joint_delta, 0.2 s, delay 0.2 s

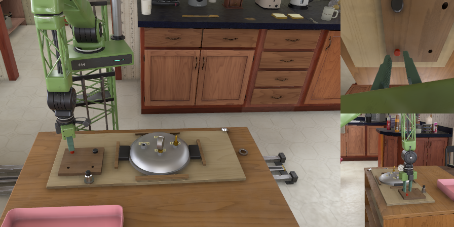R joints 18 51 125 2 4 72, 675 -196 59, 0 0 -100, 100 -3 0, 29. Torso joints 816. Base. Camera 1705 -204 889, -76 34 -55, 38 93 4

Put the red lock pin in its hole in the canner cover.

R500505499497496503500 B500500500
